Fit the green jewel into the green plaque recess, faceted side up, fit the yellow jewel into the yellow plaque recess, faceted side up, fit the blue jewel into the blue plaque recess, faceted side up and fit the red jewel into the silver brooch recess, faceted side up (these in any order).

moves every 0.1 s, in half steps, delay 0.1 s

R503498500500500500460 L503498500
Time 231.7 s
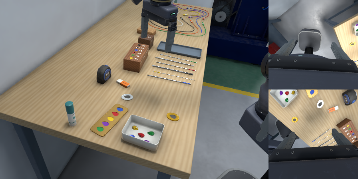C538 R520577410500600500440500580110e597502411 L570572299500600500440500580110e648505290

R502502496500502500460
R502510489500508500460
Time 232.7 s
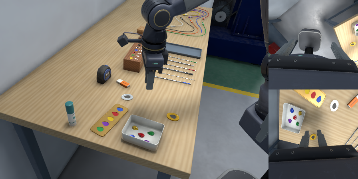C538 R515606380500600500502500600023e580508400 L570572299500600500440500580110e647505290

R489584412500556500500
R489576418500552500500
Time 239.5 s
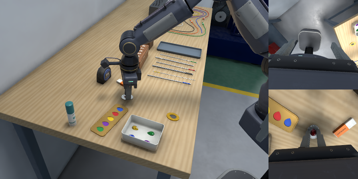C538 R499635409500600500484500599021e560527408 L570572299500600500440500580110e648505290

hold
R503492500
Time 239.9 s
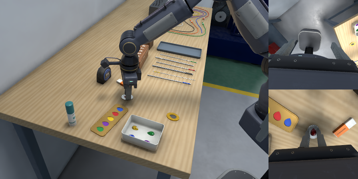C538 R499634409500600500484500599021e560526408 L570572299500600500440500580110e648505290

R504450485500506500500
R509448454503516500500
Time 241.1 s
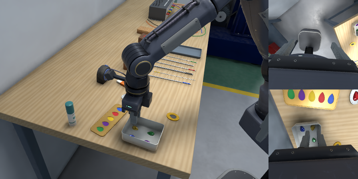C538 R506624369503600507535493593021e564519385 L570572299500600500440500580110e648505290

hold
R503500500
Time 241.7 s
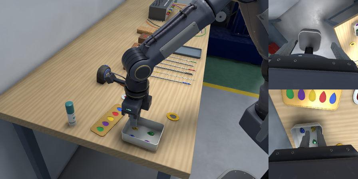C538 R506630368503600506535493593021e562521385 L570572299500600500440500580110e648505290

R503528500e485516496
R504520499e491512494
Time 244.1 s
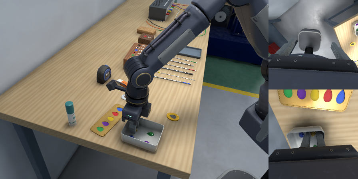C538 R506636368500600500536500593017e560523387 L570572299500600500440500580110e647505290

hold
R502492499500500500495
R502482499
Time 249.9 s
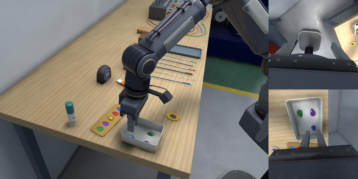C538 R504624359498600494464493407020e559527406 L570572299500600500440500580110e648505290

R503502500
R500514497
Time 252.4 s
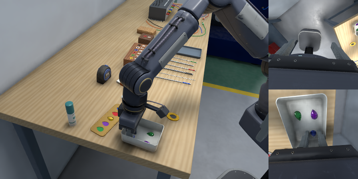C538 R504636360500600500465500406019e554533402 L570572299500600500440500580110e647505290

R502500499500500500495
hold
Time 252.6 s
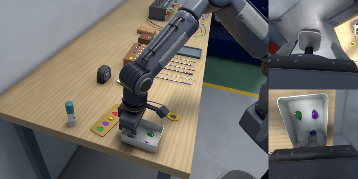C538 R504636360500600500465500406017e554533402 L570572299500600500440500580110e647505290

hold
hold
R503500500500500500495
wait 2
R503494500
R503484500
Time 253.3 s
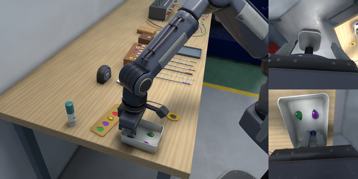C538 R504636360500600500465500406017e554533402 L570572299500600500440500580110e647505290

R502464499
R501450502500502500500
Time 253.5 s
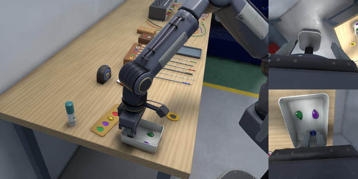C538 R504634360500600500465500406017e555531402 L570572299500600500440500580110e648505290

R497448517500506500500
R490456539500512500500
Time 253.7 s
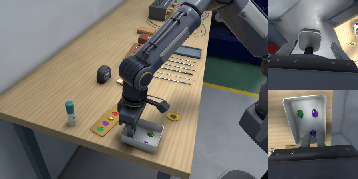C538 R504628360500600500464500407017e557529403 L570572299500600500440500580110e648505290

R475474576500524500500
R465494603500534500500
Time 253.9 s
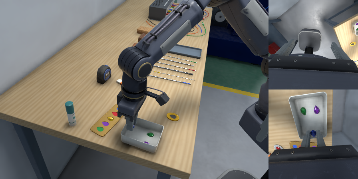C538 R502624365500600500459500409017e559527406 L570572299500600500440500580110e648505290

R462504612500536500500
R466504602501532502500
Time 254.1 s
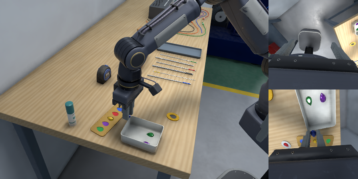C538 R497624377501600500447500415017e559528410 L570572299500600500440500580110e648505290

R476502573501524502500
R489500540501514502500
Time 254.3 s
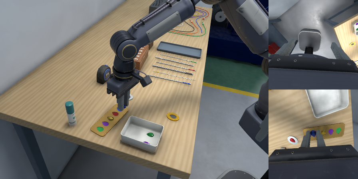C538 R494625388500600500438500422017e559529412 L570572299500600500440500580110e648505290

R496498515
R501498504
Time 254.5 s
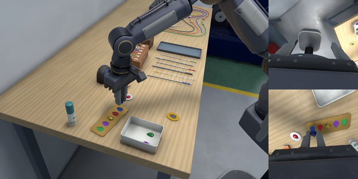C538 R493625391500600500435500424017e559530413 L570572299500600500440500580110e648505290

hold
hold
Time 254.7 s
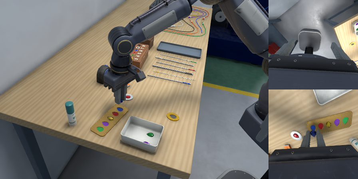C538 R492625391500600500435500424017e559530413 L570572299500600500440500580110e648505290

R504514499500498500500
R504530499
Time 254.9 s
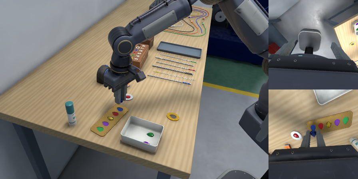C538 R493626391500600500435500424017e558530413 L570572299500600500440500580110e648505290

R503536500
R503534500e486522508
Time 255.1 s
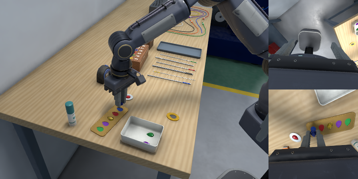C538 R493630391500600500435500424017e557532413 L570572299500600500440500580110e648505290

R503526500
R503518500
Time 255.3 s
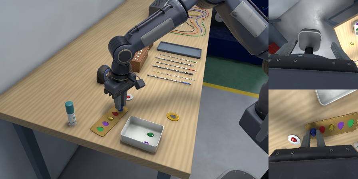C538 R493634391500600500435500424017e556534414 L570572299500600500440500580110e648505290

R502508499
R502504499500500500510
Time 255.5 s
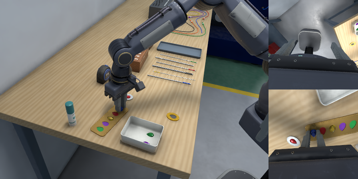C538 R493635391500600500435500424017e555535414 L570572299500600500440500580110e648505290

R502500499500500500503
hold
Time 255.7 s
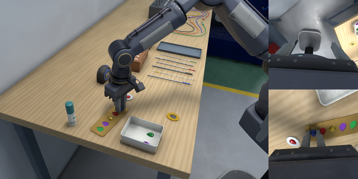C538 R493635391500600500435500424017e555535414 L570572299500600500440500580110e648505290

hold
hold
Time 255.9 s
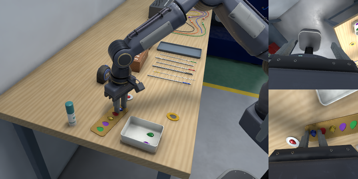C538 R493635391500600500435500424020e555535414 L570572299500600500440500580110e648505290

hold
hold
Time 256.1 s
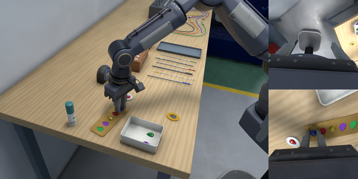C538 R493635391500600500435500424020e555535414 L570572299500600500440500580110e648505290

R503492500
R504484499500500500510
R503468498
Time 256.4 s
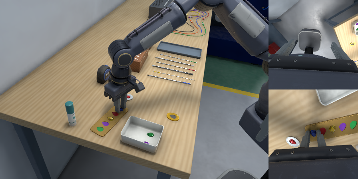C538 R493635391500600500435500424020e556534414 L570572299500600500440500580110e648505290

R507454493500504500500
R524452476500524500500
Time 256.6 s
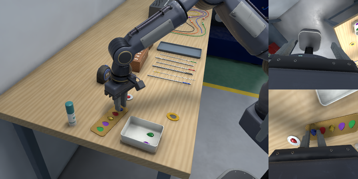C538 R493631391500600500435500424030e557532414 L570572299500600500440500580110e648505290

R547460455500548500500
R570476429500574500500
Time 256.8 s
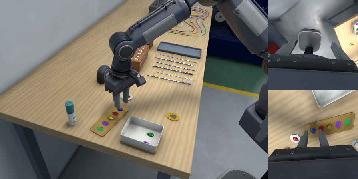C538 R496626388500600500427500432030e560527412 L570572299500600500440500580110e648505290

R584488411500594500500
R593496406500600500500
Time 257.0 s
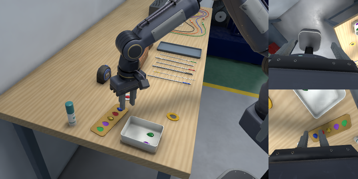C538 R504625379500600500410500456030e564522407 L570572299500600500440500580110e648505290

R584498414500592500500
R561498440500566500500
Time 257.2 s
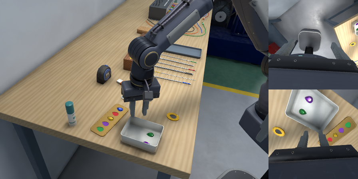C538 R513624370500600500400500490030e567517402 L570572299500600500440500580110e647505290

R536498465500540500500
R515498487499516498500
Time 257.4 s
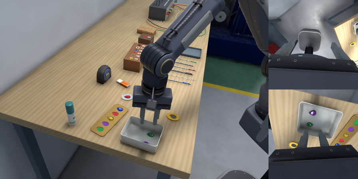C538 R519624364500600500401499512030e568516400 L570572299500600500440500580110e647505290

hold
R502498499500500500500
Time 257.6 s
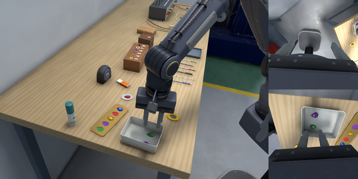C538 R520624363500600500401500516030e568516400 L570572299500600500440500580110e647505290

hold
hold
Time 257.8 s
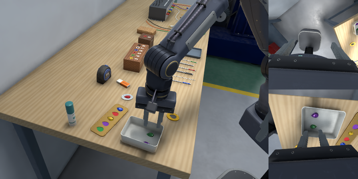C538 R519624363500600500401500516030e568516400 L570572299500600500440500580110e647505290

R502512499
R500528497
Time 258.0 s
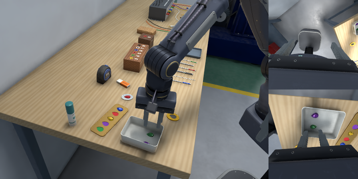C538 R519624363500600500401500516030e568516399 L570572299500600500440500580110e647505290

R502538496
R502536496
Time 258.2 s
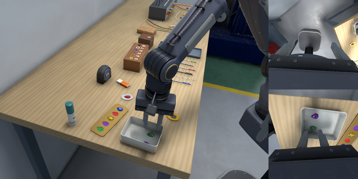C538 R519628363500600500401500516030e565518398 L570572299500600500440500580110e647505290

R503530498
R503522500
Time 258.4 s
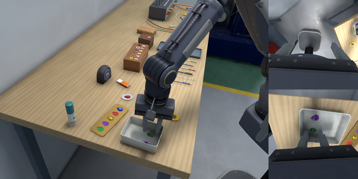C538 R519632362500600500401500516030e564520397 L570572299500600500440500580110e647505290

R503516500
R501510502
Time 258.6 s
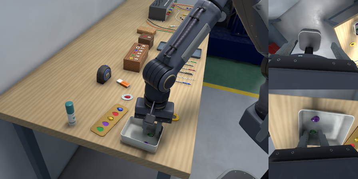C538 R519635362500600500401500516030e563521397 L570572299500600500440500580110e647505290

R500504500
hold
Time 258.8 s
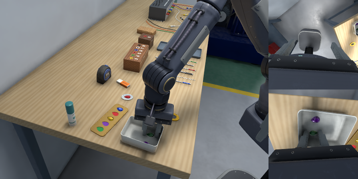C538 R519636362500600500401500516030e562521397 L570572299500600500440500580110e647505290

hold
R503500500500500500495
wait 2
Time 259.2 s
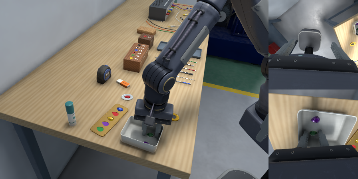C538 R519636362500600500401500516030e562521397 L570572299500600500440500580110e647505290

hold
hold
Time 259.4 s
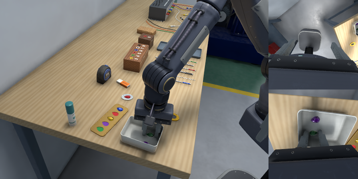C538 R519636362500600500401500516025e562521397 L570572299500600500440500580110e647505290

R503500500500500500495
hold
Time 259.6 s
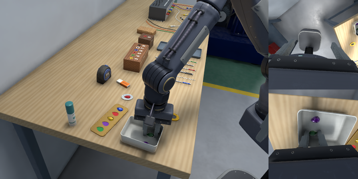C538 R519636362500600500401500516024e562521397 L570572299500600500440500580110e647505290

R503500500500500500495
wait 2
R503496500
R503486500
R502468499
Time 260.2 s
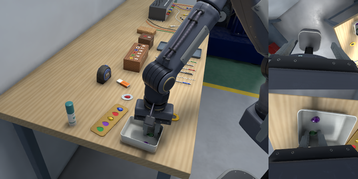C538 R519635363500600500401500516024e563521397 L570572299500600500440500580110e647505290

R497454500500502500500
R477454502500506500500
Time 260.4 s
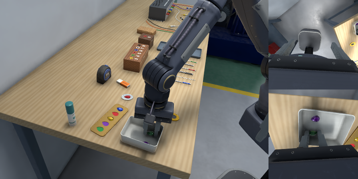C538 R519631362500600500401500516024e565519398 L570572299500600500440500580110e647505290

R453462503500512500500
R424476507500520500500
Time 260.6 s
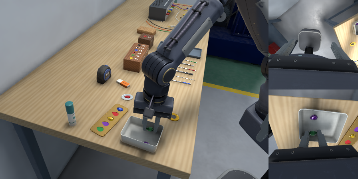C538 R516627363500600500402500519024e565519398 L570572299500600500440500580110e647505290

R402490510500524500500
R392498513500528500500
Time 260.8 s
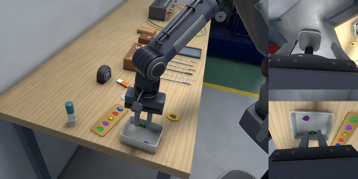C538 R506625364501600500404501527024e560523397 L570572299500600500440500580110e647505290

R390500511501528502500
R395498510500526503500
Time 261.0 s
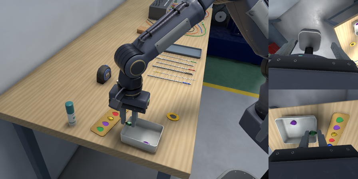C538 R495625365501600500407501537024e555530394 L570572299500600500440500580110e648505290

R408498508500524503500
R439498507500518503500
